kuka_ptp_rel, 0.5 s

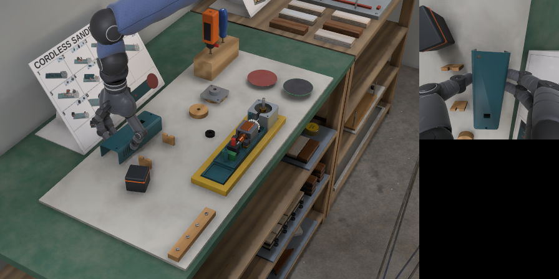R joints 77 15 -100 54 -72 -3 152, 944 -104 60, 0 0 -100, 93 -38 0, 62, tips 0 -42 170, 15 42 172, -15 42 172. Torso joints 927. Base. Camera 438 1167 1158, 15 -76 -63, -98 -19 0

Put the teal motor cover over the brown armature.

PTP_REL {A1 5.99, A2 7.65, A3 -2.01, A4 18.23, A5 -1.94, A6 1.02, A7 -10.01}
GRIP(47.1)
SET_torso({t1 -1.2})
